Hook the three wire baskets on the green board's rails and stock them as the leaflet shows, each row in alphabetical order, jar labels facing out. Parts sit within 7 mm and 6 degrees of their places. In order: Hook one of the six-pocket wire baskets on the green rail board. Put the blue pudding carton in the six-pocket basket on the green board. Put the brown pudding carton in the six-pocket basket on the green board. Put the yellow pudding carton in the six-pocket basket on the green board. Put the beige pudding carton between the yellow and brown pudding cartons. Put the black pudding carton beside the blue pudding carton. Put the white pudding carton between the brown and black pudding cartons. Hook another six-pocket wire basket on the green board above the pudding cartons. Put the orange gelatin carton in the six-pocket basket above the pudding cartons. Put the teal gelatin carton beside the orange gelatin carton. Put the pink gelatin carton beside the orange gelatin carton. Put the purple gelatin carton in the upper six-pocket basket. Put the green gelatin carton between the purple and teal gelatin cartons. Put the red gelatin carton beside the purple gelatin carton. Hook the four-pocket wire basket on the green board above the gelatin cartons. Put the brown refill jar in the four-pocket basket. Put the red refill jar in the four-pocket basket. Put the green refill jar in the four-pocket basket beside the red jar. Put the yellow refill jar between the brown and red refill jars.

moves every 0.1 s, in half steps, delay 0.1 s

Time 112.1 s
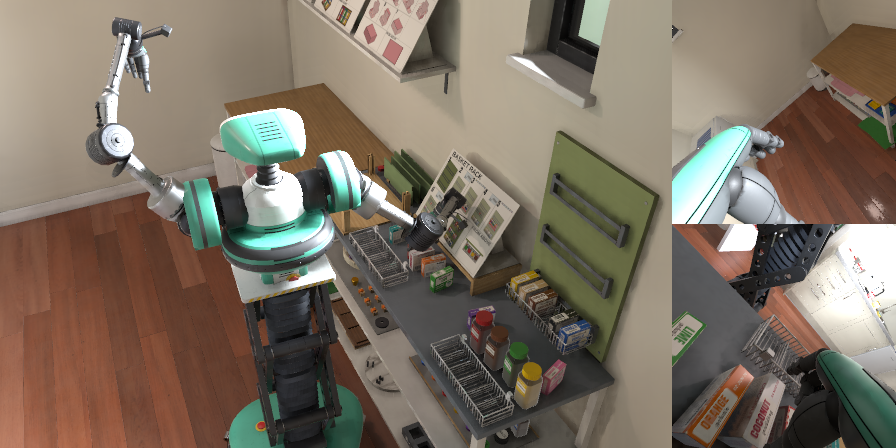C536 R563855702491598519407499463069t515490624i515604624m507543574r490540566l479539559e554787634 L349681691500600500532500405096t515512623i521394624m504394625r487393622l472396602e347684601

R498524498
R500512500500498500500
R500504500
R500500500500500500500
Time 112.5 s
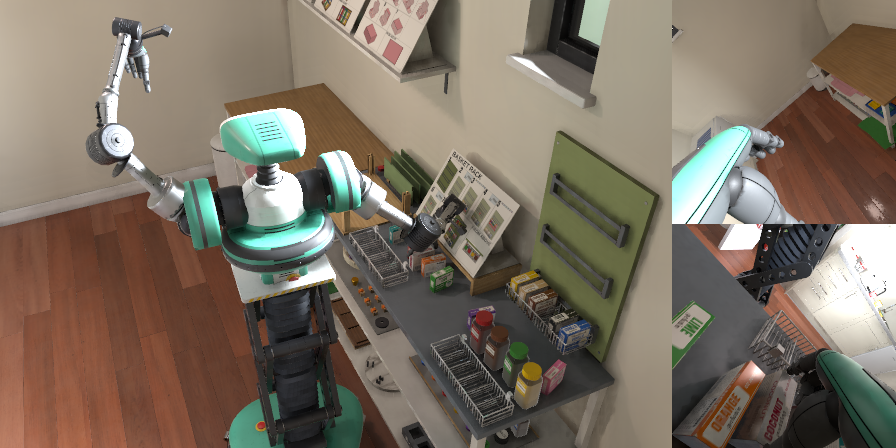C536 R563860702491598519407499463069t515490624i515604624m507543574r490540566l479539559e553788635 L349681691500600500532500405096t515512623i521394624m504394625r487393622l472396602e347684601

hold
Rt500505501i500497501
Rt500507501i500495501
hold
Rt500504500i500496500
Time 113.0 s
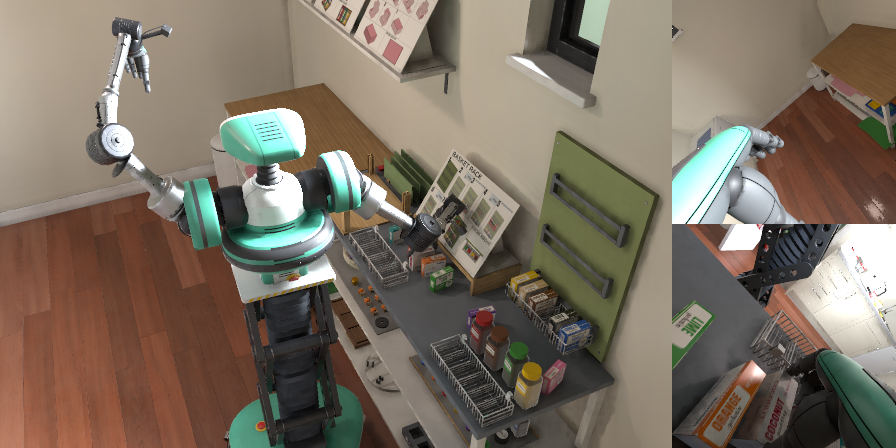C536 R563860702491598519407499463062t515494625i515600625m507543574r490540566l479539559e553788635 L349681691500600500532500405096t515512623i521394624m504394625r487393622l472396602e347684601

Rt500499500i500495500
Rt500502500i500498500
Rt500510502i500492502m500500498r500500499l500500499
Rt500518502i500486502m500500497r500500497l501500497
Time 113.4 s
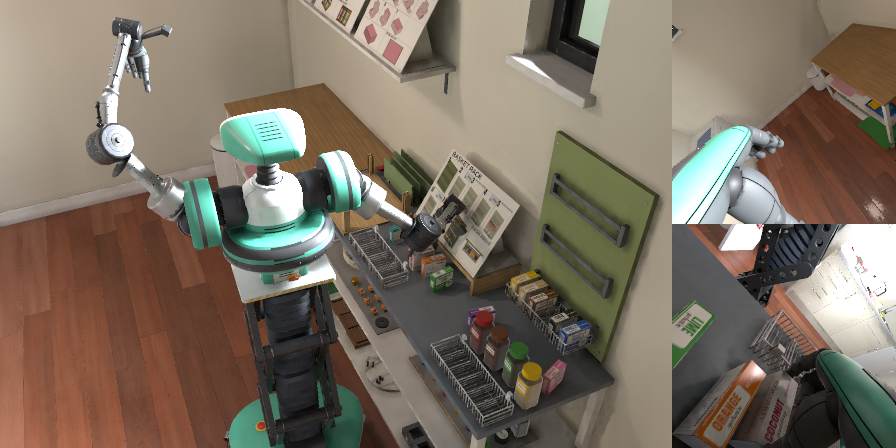C536 R563860702491598519407499463060t515495624i516596625m507543574r490540566l479539559e553788635 L349681691500600500532500405096t515512623i521394624m504394625r487393622l472396602e347684601

Rt500519501i500483502m500500497
Ri500483502m500500497r500500497l501501497
R500496500m500500497r500500497
R500480502m500500497l500500498
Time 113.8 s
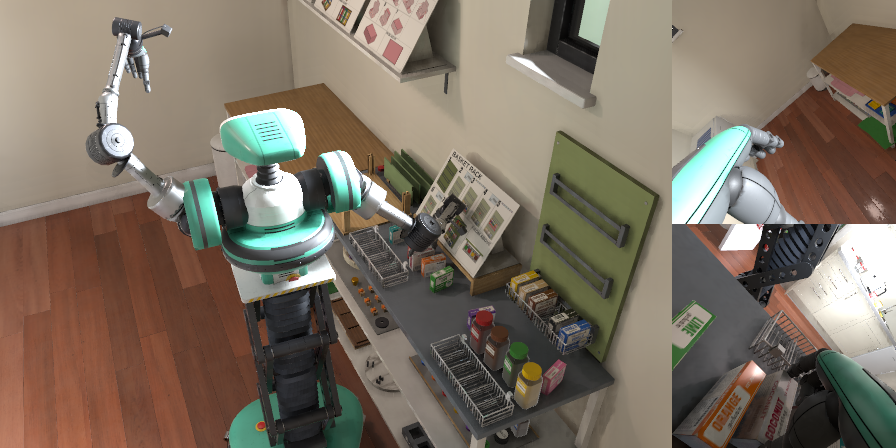C536 R563860701491598519407499463056t515499625i515596626m507543570r490540563l479540556e553788635 L349681691500600500532500405096t515512623i521394624m504394625r487393622l472396602e347684601

R500458502m500500497r500500497l500500498
R500432500
R500414496m500500497r500501497l500501498
R505406491500506500500
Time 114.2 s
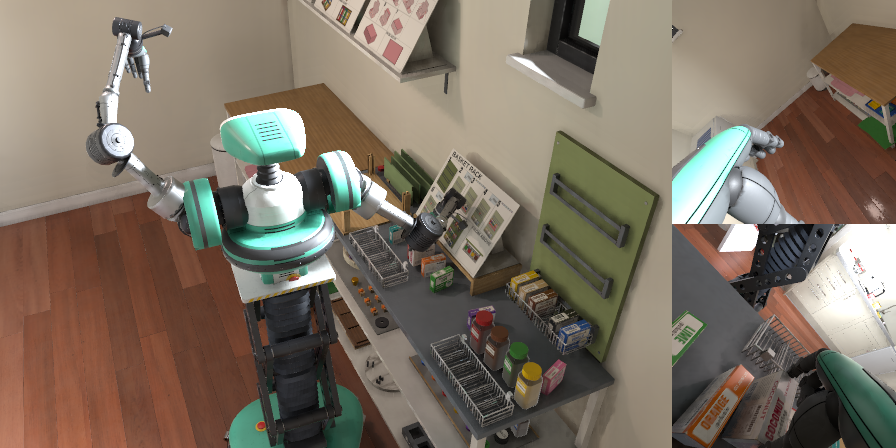C536 R563851702491598519407499463056t515499625i515596626m507543567r490540559l479540554e554786633 L349681691500600500532500405096t515512623i521394624m504394625r487393622l472396602e347684601

R512410483500514500500
R517426478500524502500m500501498r500501499l500501498
R521444474500532502500e494494459
R524456468498538502500
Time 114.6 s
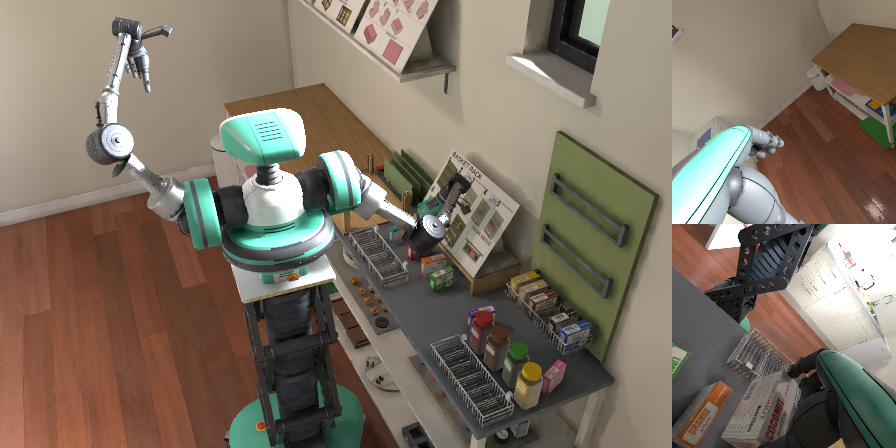C536 R565833698493598521404499472056t515499625i515596626m507544564r490541557l478541552e555783626 L349681691500600500532500405096t515512623i521394624m504394625r487393622l472396602e347684601

R526460465498540502500m500501499r499501499
R528464463500538502500
R530468461500538500500
R533474459500538500500
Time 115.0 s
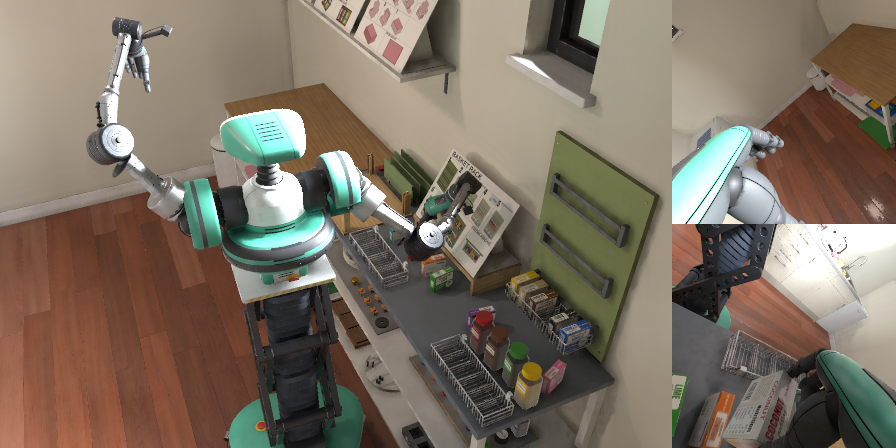C536 R571824691498598521400498500057t515499625i515596626m507545563r490542556l478542551e552784616 L349681691500600500532500405096t515512623i521394624m504394625r487393622l472396602e347685601

R535476460500538500500
R535478458500538500500
R535482458498538500500
R535484456498538500500
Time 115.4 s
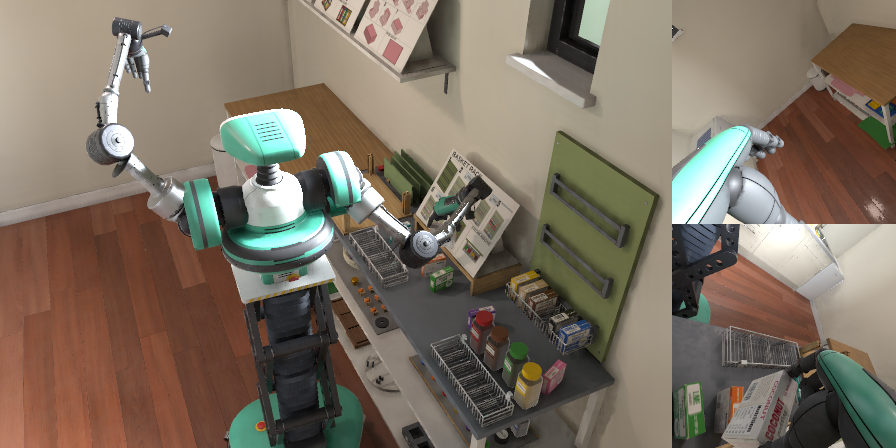C536 R578819682504598521404498528057t515499625i515596626m507545562r490542556l478542551e548784608 L349681691500600500532500405096t515512623i521394624m504394625r487393622l472396602e347685601

R535484456500540500500
R535486456500540500500
R535490456500538500500
R535492456500538500500
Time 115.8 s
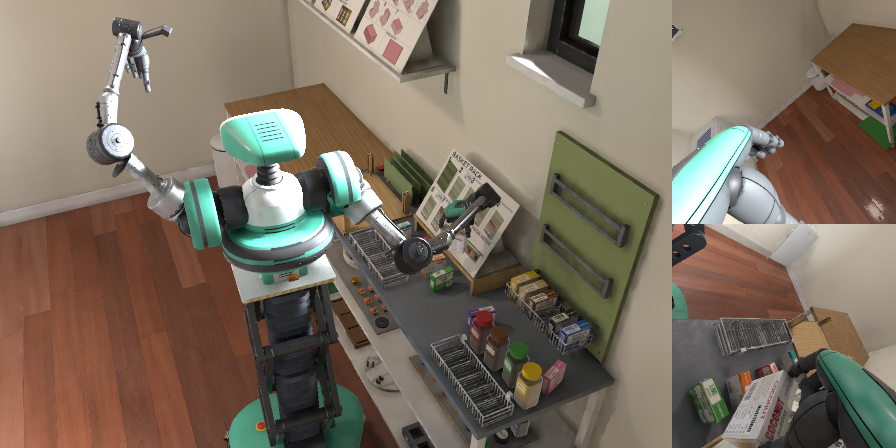C536 R586816673509598518416497555057t515499625i515596626m507545562r490542556l478542551e543785602 L349681691500600500532500405096t515512623i521394624m504394625r487393622l472396602e347685601

R537492456500538500500e481494474
R537492456500538500500
R537492454500538500500
R537494456500538500500e481508488
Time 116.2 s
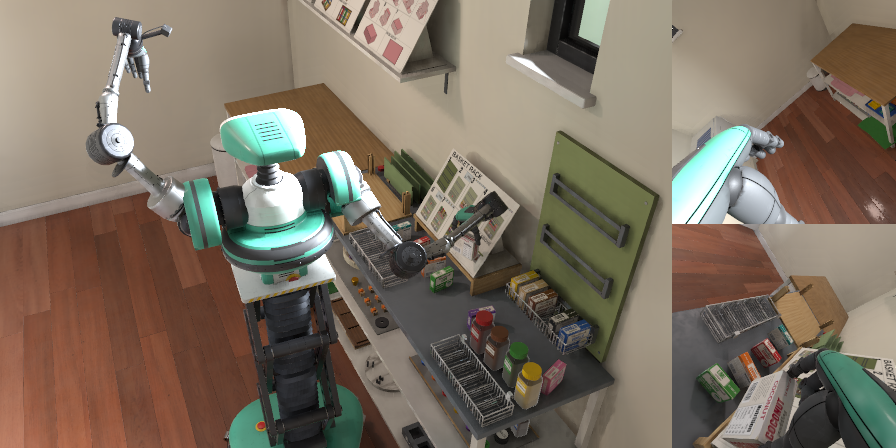C536 R594815663513598515435497576057t515499625i515596626m507545562r490542556l478542551e539784597 L349681691500600500532500405096t515512623i521394624m504394625r487393622l472396602e347684601

R535494456500538500500e480520500
R535496456500538500500e482520500
R537496456500538498500e483518504
R537496456500538498500e487520509
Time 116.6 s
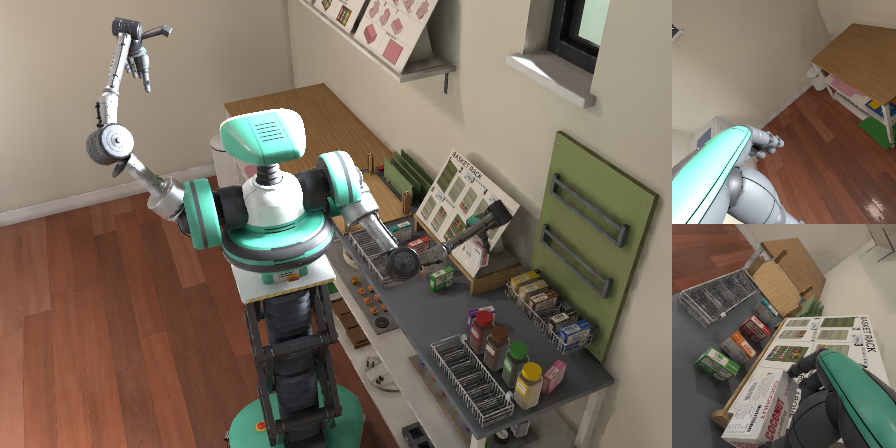C536 R602814654516598511459496591057t515499625i515596626m507545562r490542556l478542551e535787596 L349681691500600500532500405096t515512623i521394624m504394625r487393622l472396602e347685601

R535494456498538500500e490512503
R535496454498538500500
R537494456500538500500
R537494456500538498500e495510508
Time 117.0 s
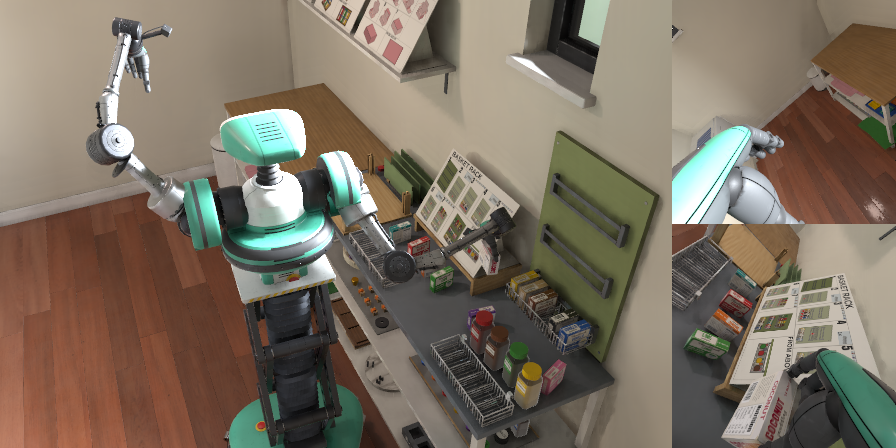C536 R611814644518598505486497599057t515499625i515596626m507545562r490542556l478542551e533789596 L349681691500600500532500405096t515512623i521394624m504394625r487393622l472396602e347685601

R537494456500538498500e496516516
R537496458500538500500
R537496458498540500500
R537496456498540498500
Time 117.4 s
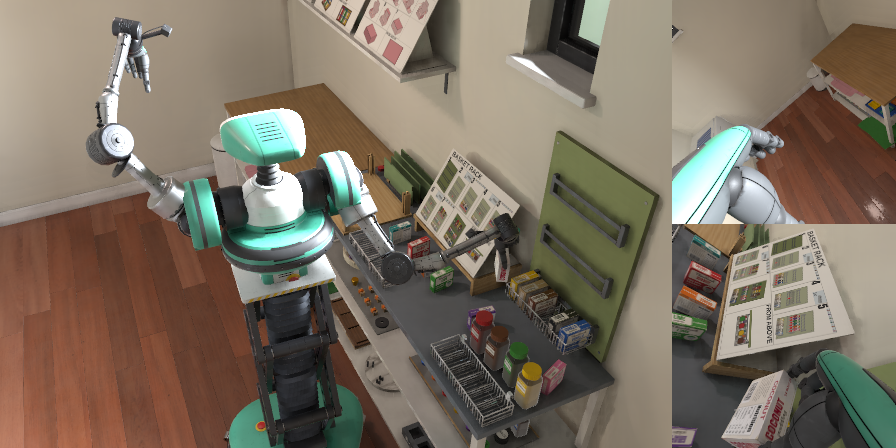C536 R619813634518598501515497599057t515499625i515596626m507545562r490542556l478542551e532791598 L349681691500600500532500405096t515512623i521394624m504394625r487393622l472396602e347685601

R537494454500538498500
R537496456500538498500
R539498458500538500500
R539498458498538500500
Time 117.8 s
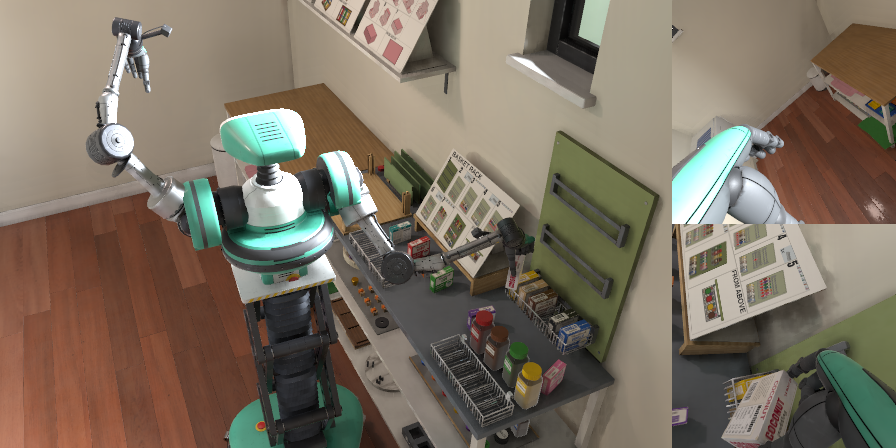C536 R627812625518598495543497590057t515499625i515596626m507545562r490542556l478542551e533790597 L349681691500600500532500405096t515512623i521394624m504394625r487393622l472396602e347685601

R541500458498538498500
R541504458498538498500
R541506460500538498500
R542508462500538498500
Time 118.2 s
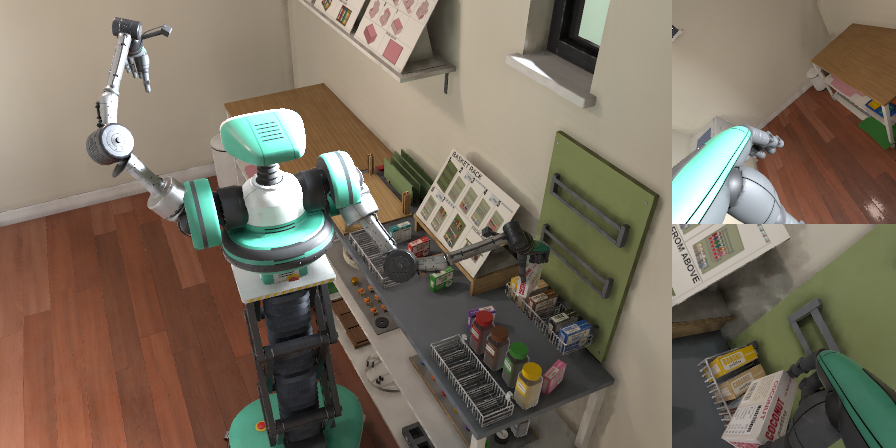C536 R636813615515598490566498575057t515499625i515596626m507545562r490542556l478542551e535788597 L349681691500600500532500405096t515512623i521394624m504394625r487393622l472396602e347685601

R542514462498538498500
R542520468498538498500
R541528476498538498500
R535534490498528500500
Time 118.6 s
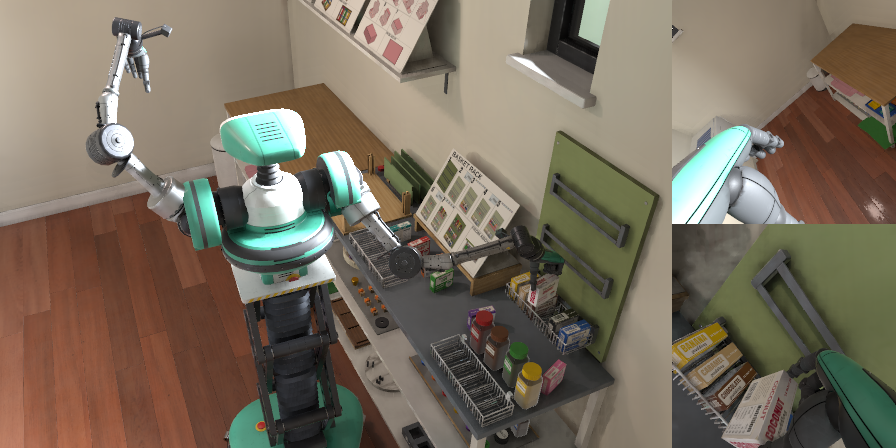C536 R645816607512598486585498553057t515499625i515596626m507545562r490542556l478542551e539786599 L349681691500600500532500405096t515512623i521394624m504394625r487393622l472396602e347685601

R526536499498518500500
R514522504t499517501i501483501r500501500
hold
R500500502500500498500
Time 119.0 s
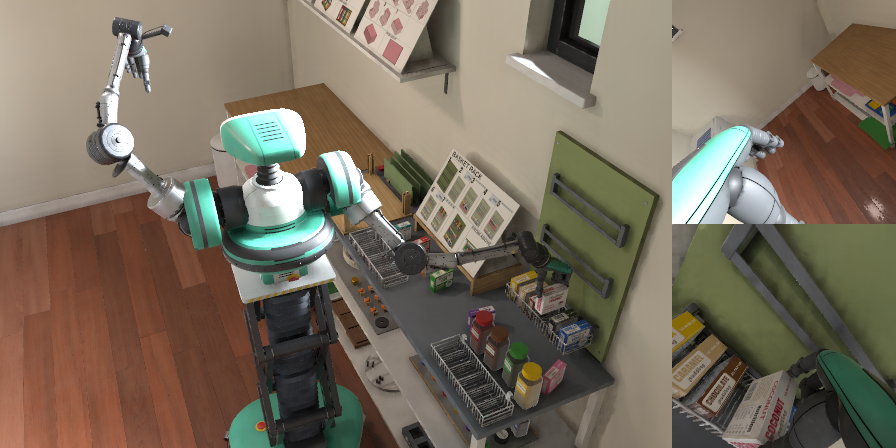C536 R651823606509598483592498540057t515499625i515596626m507545562r490542556l478542551e542786602 L349681691500600500532500405096t515512623i521394624m504394625r487393622l472396602e347685601

R498500500
hold
R502500502
R509506507500502500500
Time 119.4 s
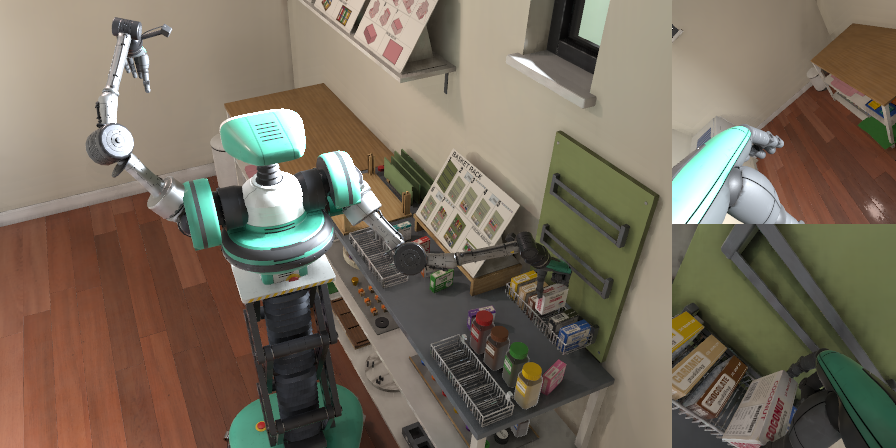C536 R650823606510598484592497539057t514499625i515596626m507545562r490543556l478542551e542786602 L349681691500600500532500405096t515512623i521394624m504394625r487393622l472396602e347685601

R517516512
R519530512
R515540510498502498500t501517501
R508548505
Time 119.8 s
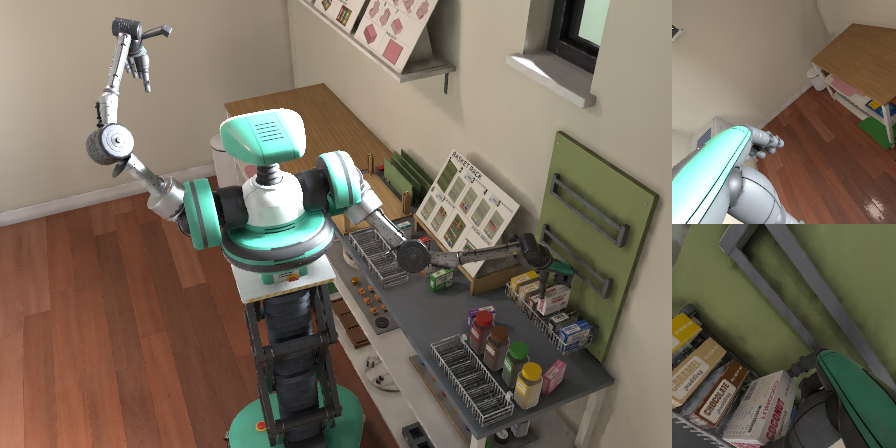C536 R653827608509598484592498539057t514499625i515596626m507545562r490543556l478542551e544786605 L349681691500600500532500405096t515512623i521394624m504394625r487393622l472396602e347685601

R502552500
R500548500
R500538500
R498528500500500500500
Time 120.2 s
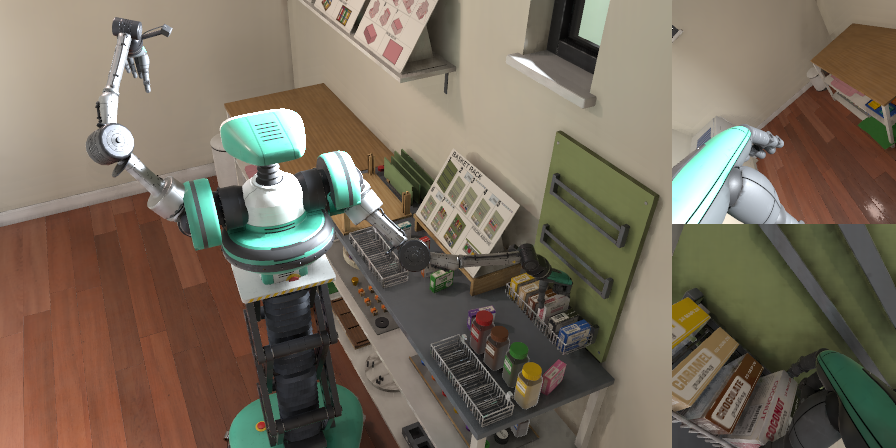C536 R655838608510598483593497538057t514499625i515596626m507545562r490543556l478542551e545788608 L349681691500600500532500405096t515512623i521394624m504394625r487393622l472396602e347685601

R498522500
R500512500
R500502500t502517502
hold
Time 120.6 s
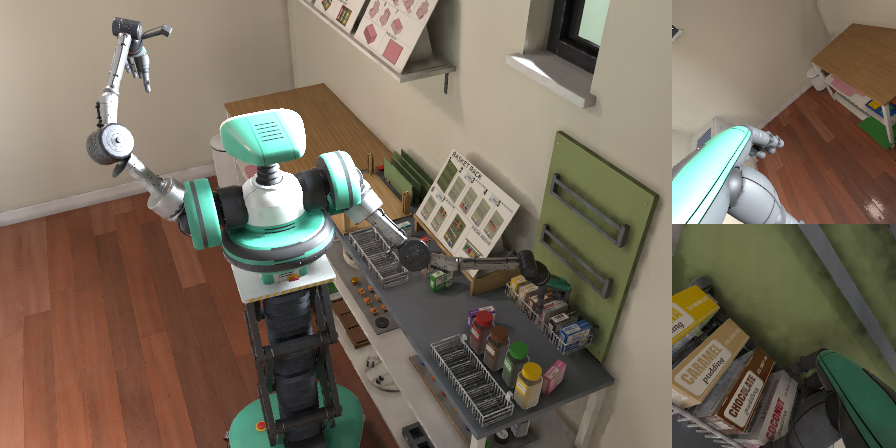C536 R655843608510598483593497538057t514499625i515596626m507545562r490543556l478542551e545788609 L349681691500600500532500405096t515512623i521394624m504394625r487393622l472396602e347685601

hold
Rt501513501i500488502
Rt500504501i500496501
R500500500t500499500i500501500
Rt500498500
Rt500499500i500501500
Rt500498500i500501500
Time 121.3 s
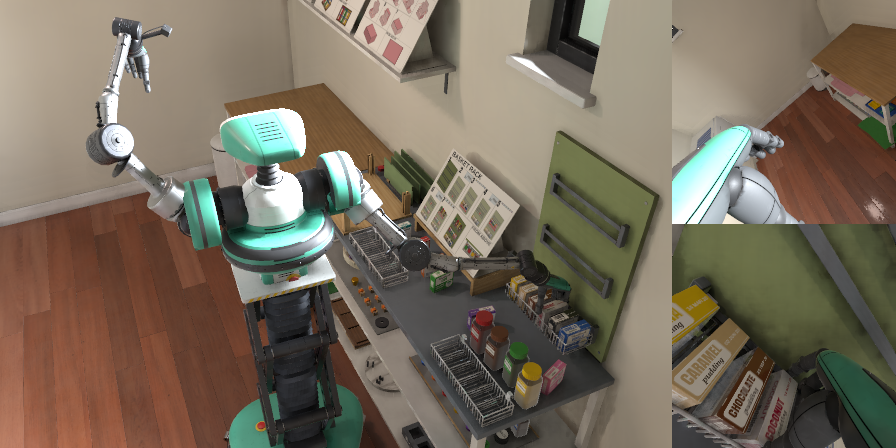C536 R654843608510598483593497538061t515496625i515598625m507545562r490543556l478542551e545788609 L349681691500600500532500405096t515512623i521394624m504394625r487393622l472396602e347685601

Rt500496499i500504499m500499502r500499501l500499501
Rt500496499i500505499m500499506r500498504
Ri500504499r500499503l501498505
Rt501498500i500501500m500500506r500499507l501499504
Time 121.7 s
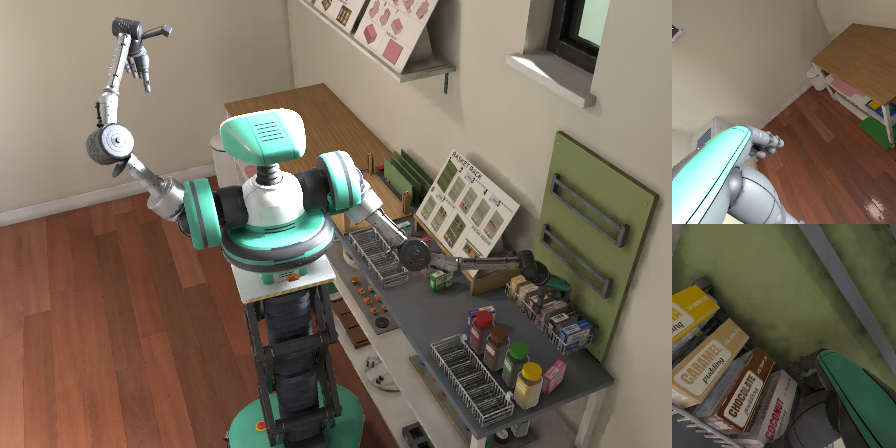C536 R654843608510598483593497538067t515492624i515604624m507544566r490541559l478541552e545788609 L349681691500600500532500405096t515512623i521394624m504394625r487393622l472396602e347685601

Rm500500506l501498504
Rt500499500r500499505l500499504
R500498500m500500503r500500502l500500504
R500484500r500500501l500500502
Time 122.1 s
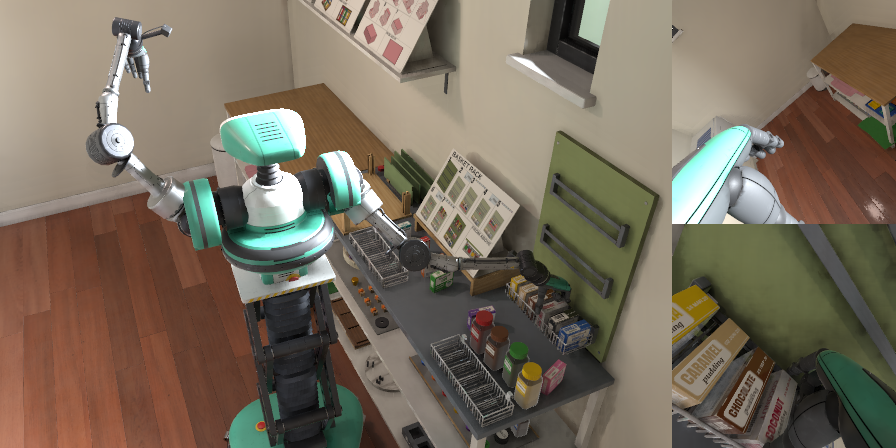C536 R654843608510598483593497538069t515490624i515603624m507544573r490540565l478539558e545788609 L349681691500600500532500405096t515512623i521394624m504394625r487393622l472396602e347685601

R498466500r500500501e498502498
R492454499
R481454494
R460462483
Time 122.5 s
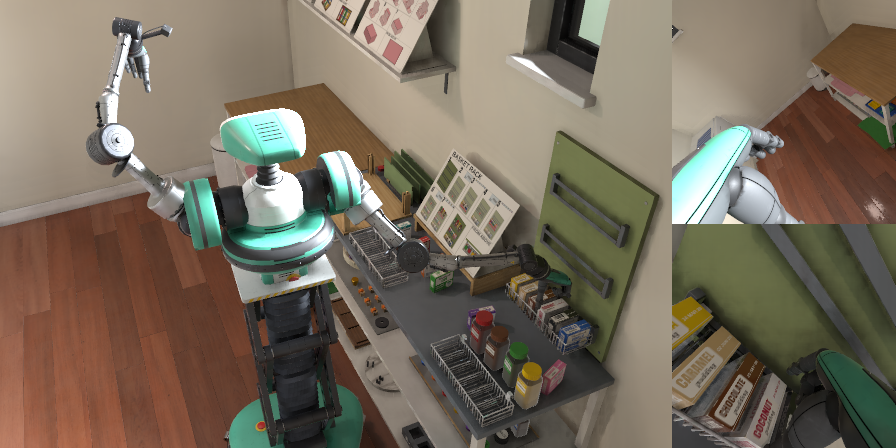C536 R653836608510598483593497538069t515490624i515603624m507544574r490540566l478539559e544789608 L349681691500600500532500405096t515512623i521394624m504394625r487393622l472396602e347685601

R439472473
R423476467
R417474465
R423478467
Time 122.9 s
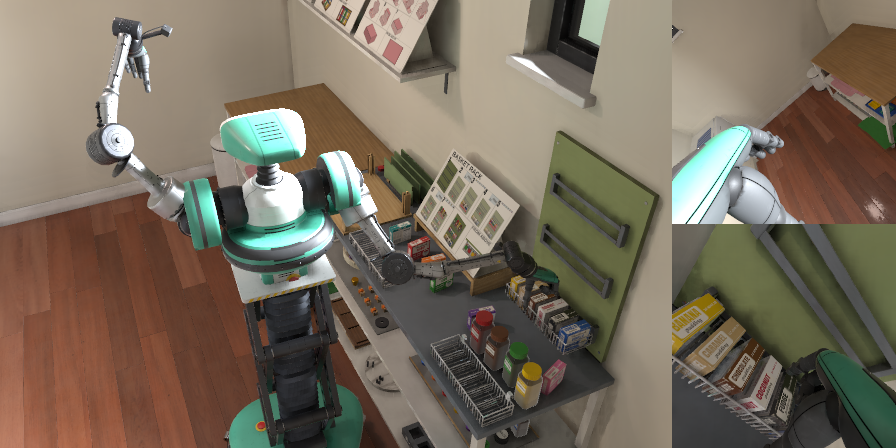C536 R640829602511598482593497538069t515490624i515603624m507544574r490540566l478539559e533793601 L349681691500600500532500405096t515512623i521394624m504394625r487393622l472396602e347685601

R438484475
R465490486
hold
hold
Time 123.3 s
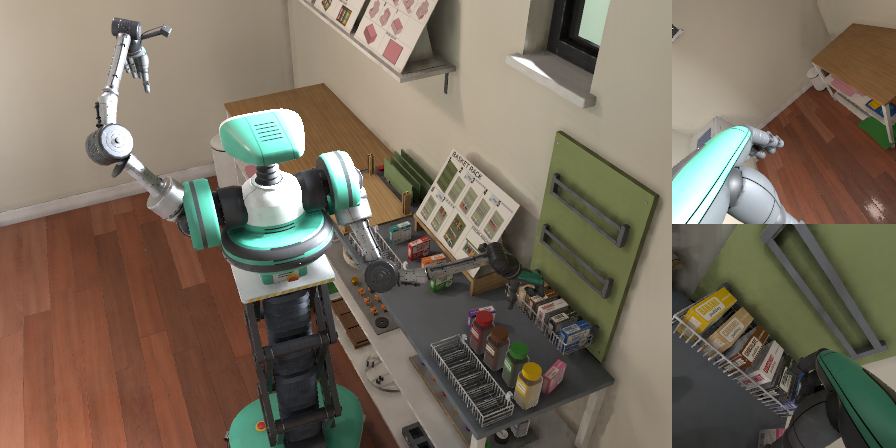C536 R629826598511598483593497538069t515490624i515603624m507544574r490540566l478539559e521796595 L349681691500600500532500405096t515512623i521394624m504394625r487393622l472396602e347685601

hold
hold
hold
Rm500500501
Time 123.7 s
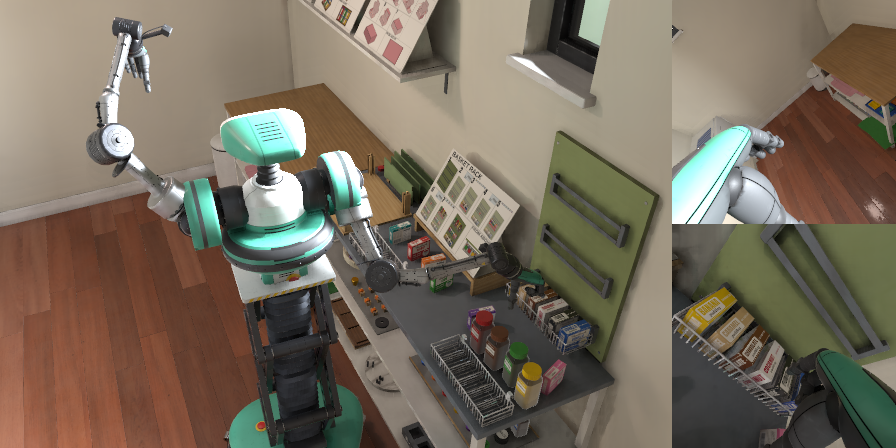C536 R629826598510598483593497538069t515490624i515603624m507544574r490540566l478539559e521796595 L349681691500600500532500405096t515512623i521394624m504394625r487393622l472396602e347685601

Ri502501500m499501512r500499505l501500502
Rt500499500i504502500m498511533r499501524l502496512
Rt500498500i505502500m498539546r497526549l499510538
Rm498558536r498560548l494543546
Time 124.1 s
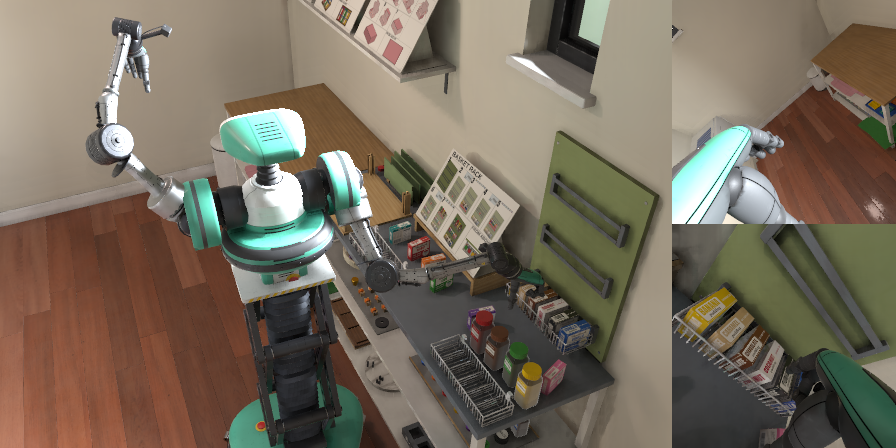C536 R629826598510598483593497538072t515489623i518604625m505549600r489539584l480535568e521796595 L349681691500600500532500405096t515512623i521394624m504394625r487393622l472396602e347685601

Rm499549516r499560527l491565527
Rm500523501r500534505l495550505
Rm500509499r500515498l499526493
Rr500508499
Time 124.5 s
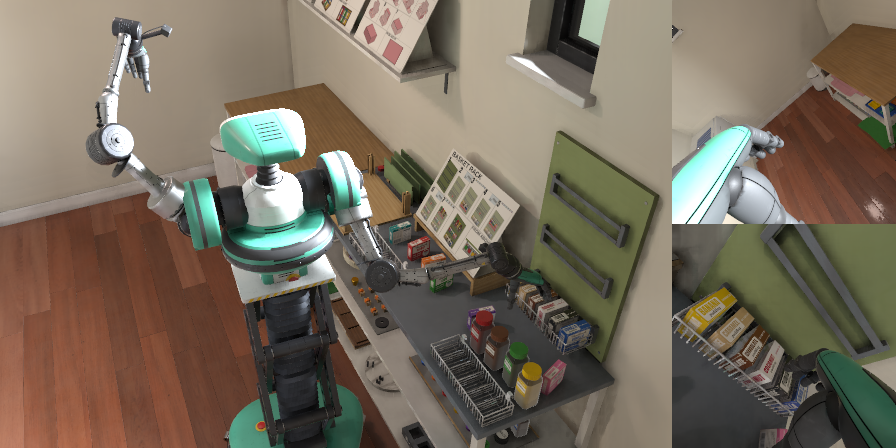C536 R629826598510598483592497538096t515488623i521605624m504603625r488600623l472599605e521796595 L349681691500600500532500405096t515512623i521394624m504394625r487393622l472396602e347685601

Rl500504498
hold
hold
hold
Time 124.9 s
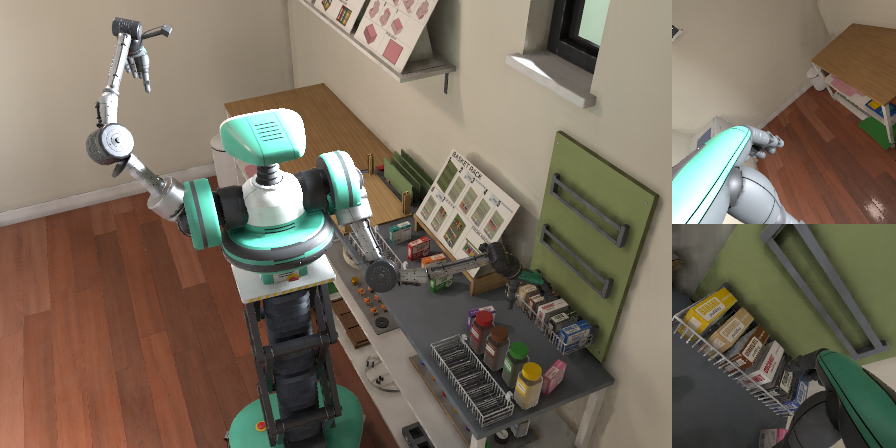C536 R629826598510598483593497538096t515488623i521605624m504607625r488607622l472604602e521796595 L349681691500600500532500405096t515512623i521394624m504394625r487393622l472396602e347685601

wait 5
R489502487506512503500t500509502i500494501m500496500r500496500l500497501
R477506473510526503500t500515502i500488501m500490500r500490500l500493504
R471506469512532503500t500511501i500486501m500488500r500489500l500492504
R471506469514534504500t500504500i500496500m500488500r500489500
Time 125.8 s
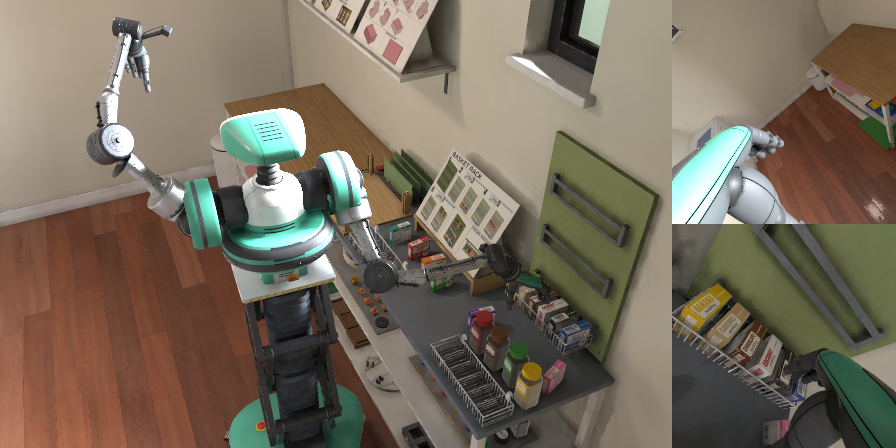C536 R627827595507599486596497529089t515496625i521598626m504602625r488602622l472601604e519797595 L349681691500600500532500405096t515512623i521394624m504394625r487393622l472396602e347685601

R471506469514534504500t500503500i500496500m500495500r500496500l501494503
R472508467514534504500t500501500i500501500m500501500r500496500l500498501e481516512
R471510469514532502500t500506500i500497500m500501500l500497501e483524522
R471510469512532501500t500501500i500499500m500497500r500499500e486528533
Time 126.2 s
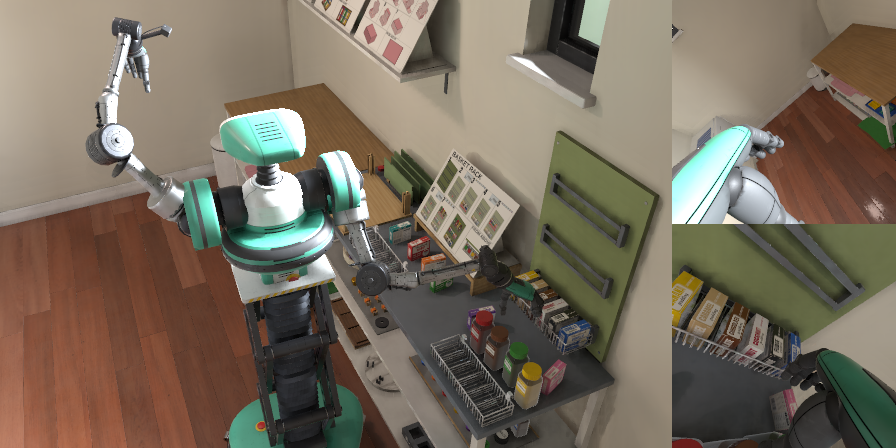C536 R621828589502600495600498504074t515503625i521591626m504592625r488593622l472593608e515800597 L349681691500600500532500405096t515512623i521394624m504394625r487393622l472396602e347685601

R469510468512534501500t500504500m500498500r500499500e488530539
R469508468512534499500t501510500i500495500m500496500e490526539
R469512468512534497500t500501500i501500500m500499500e487522531
R471512471512532497500t500496500e483518524
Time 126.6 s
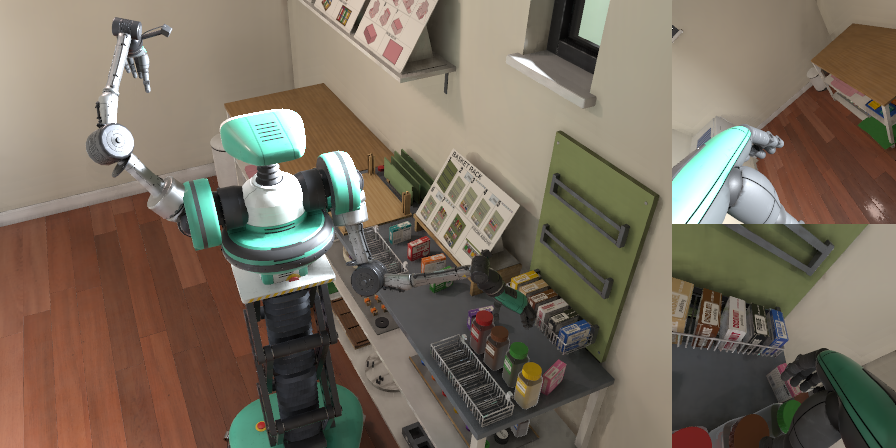C536 R614831582502600504598499479067t515508625i521589626m504590625r488591622l473589609e512806604 L349681691500600500532500405096t515512623i521394624m504394625r487393622l472396602e347685601

R469512470512532497500i500502500e487518529
R469512470513534495500e487516531
R469514470511534495500e488516535
R469518472511532495500e488516533
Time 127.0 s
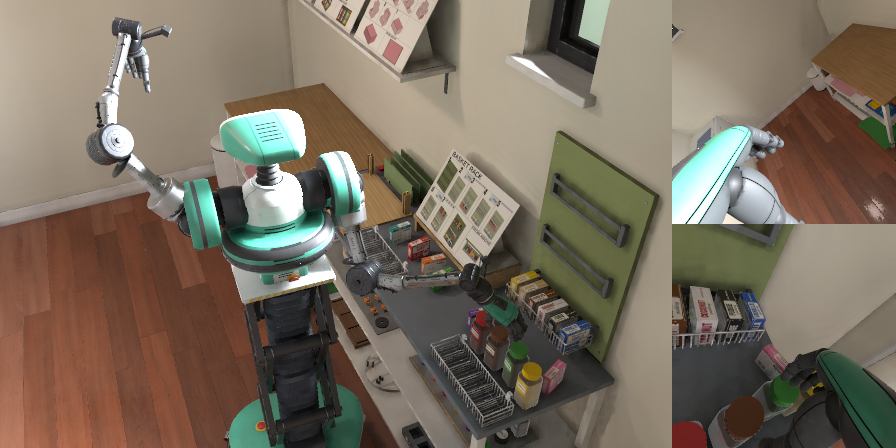C536 R608833576507599513590500455070t515505625i521590626m504590625r488590622l473589609e508810610 L349681691500600500532500405096t515512623i521394624m504394625r487393622l472396602e347685601

R471518473511532493500e487514529
R471518473511534493500
R469520472509534493500
R471522475509532491500
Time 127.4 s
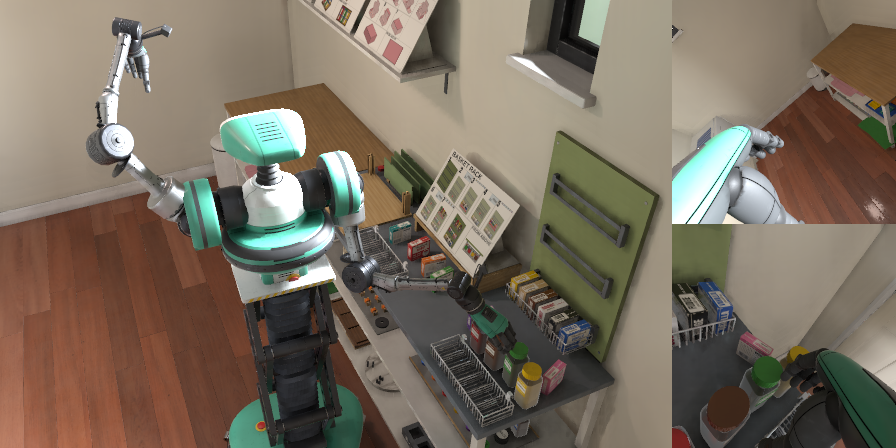C536 R602837570515597518576501435070t515504625i521590626m504590625r488590622l473589609e506813617 L349681691500600500532500405096t515512623i521394624m504394625r487393622l472396602e347685601

R472524477509532491500
R472526477507534491500e478508520
R474528479507534491500e470506513
R476532481507532489500e473504511
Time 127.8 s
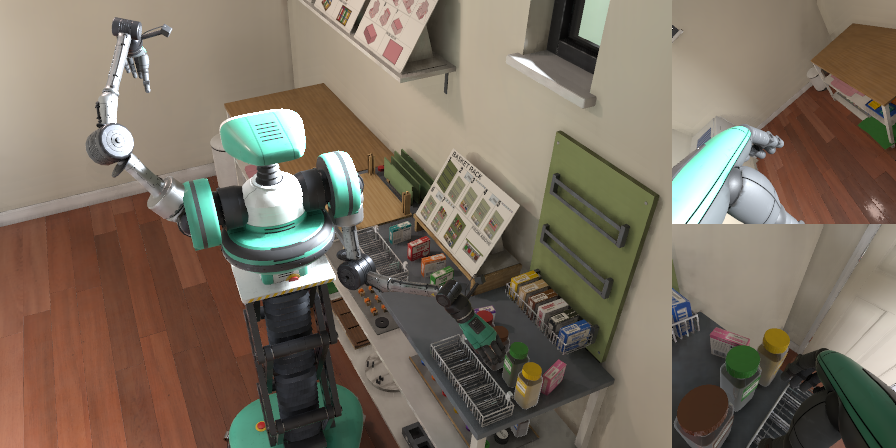C536 R596842565526594520557501418070t515504625i521590626m504590625r488590622l473589609e501815622 L349681691500600500532500405096t515512623i521394624m504394625r487393622l472396602e347685601

R480542484505526491500e477504511
R485550488503520492500e481502510
R491552493e489502507
R496546496e497502506
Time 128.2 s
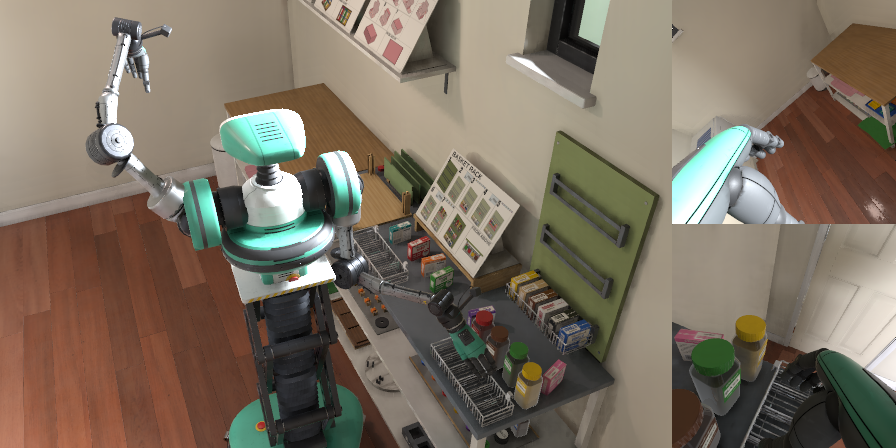C536 R592851561536592517540501408070t515504625i521590626m504590625r488590622l473589609e496816624 L349681691500600500532500405096t515512623i521394624m504394625r487393622l472396602e347685601

R498528498
hold
hold
hold
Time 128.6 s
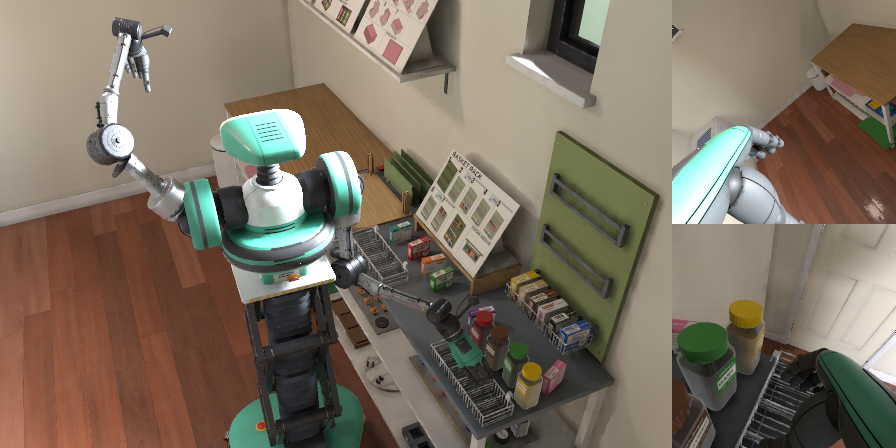C536 R592857561537591517539501408070t515504625i521590626m504590625r488590622l473589609e496816625 L349681691500600500532500405096t515512623i521394624m504394625r487393622l472396602e347685601

R500514502
R502530502
R502542502502500500500
R502544500
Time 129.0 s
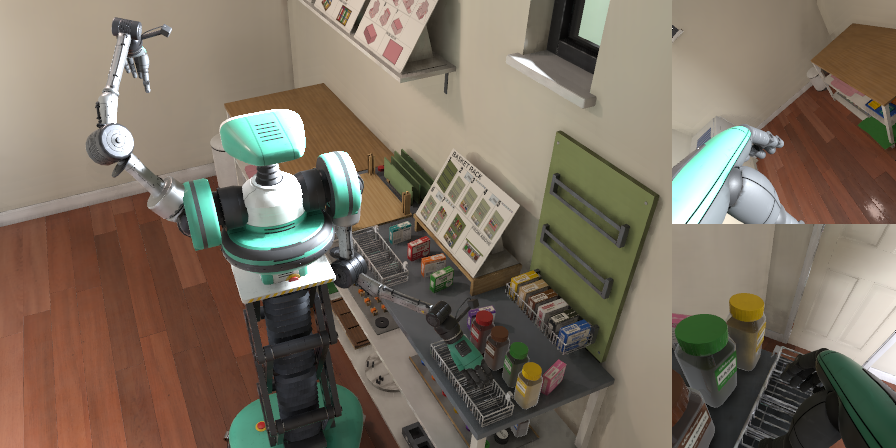C536 R592861561537591517539501408070t515504625i521590626m504590625r488590622l473589609e496816625 L349681691500600500532500405096t515512623i521394624m504394625r487393622l472396602e347685601

R502544500
R502540500
R500532500e509500505
R500522500e509500507
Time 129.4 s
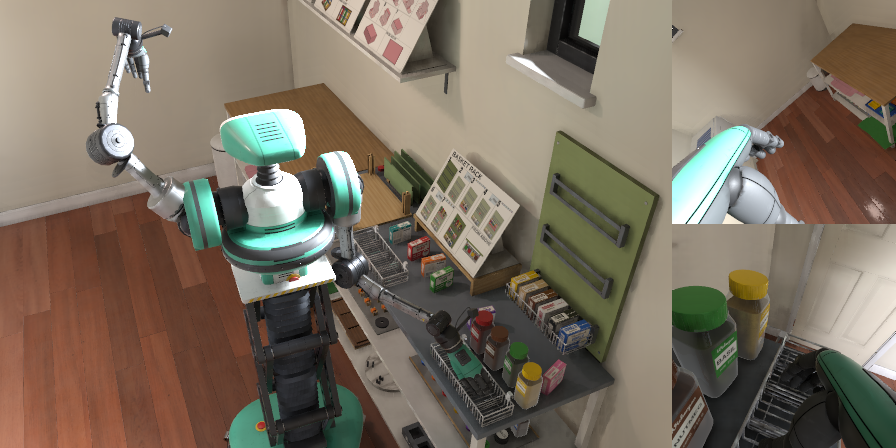C536 R592870561537591518539502408070t515504625i521590626m504590625r488590622l473589609e497816625 L349681691500600500532500405096t515512623i521394624m504394625r487393622l472396602e347685601

R500512500
hold
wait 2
Rt500504500i500496500m500495500r500496500l500497500
Rl500497500
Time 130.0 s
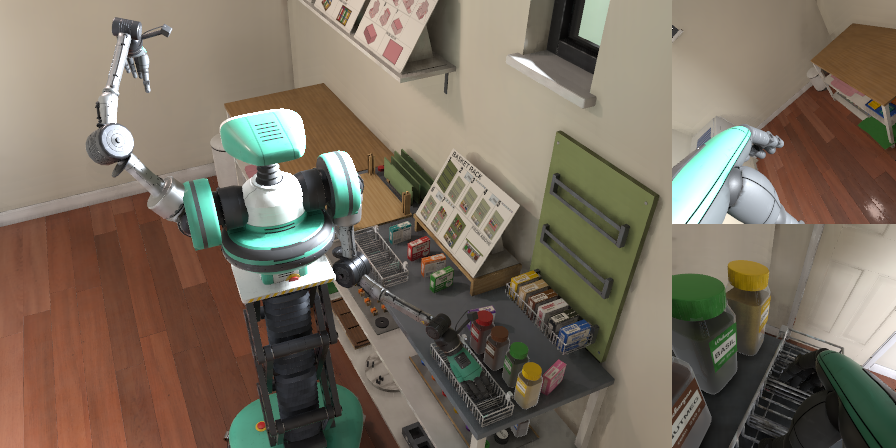C536 R592872561537591517539502408070t515504625i521590626m504590625r488590622l473589609e498816626 L349681691500600500532500405096t515512623i521394624m504394625r487393622l472396602e347685601

Ri500496500m500495500r500496500l499499499
Rt500503500i500496500m500495500r500496500l499506498
Rt500503500i500496500m500495500r500496500
Rt500503500i500496500m500495500r500495500
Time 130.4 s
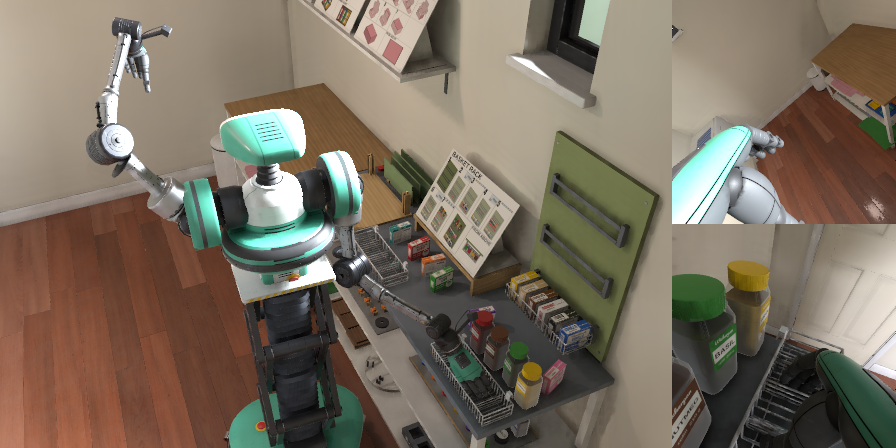C536 R592872561537591517539502408061t515508625i521584626m504583625r488585622l473584611e498816626 L349681691500600500532500405096t515512623i521394624m504394625r487393622l472396602e347685601

Rt500504500i500496500m500495500r500495500
Rt500504500i500495500m500495500r500495500
Rt500504500i500495500m500499500r500495500
Rt500499500i500495500r500495500
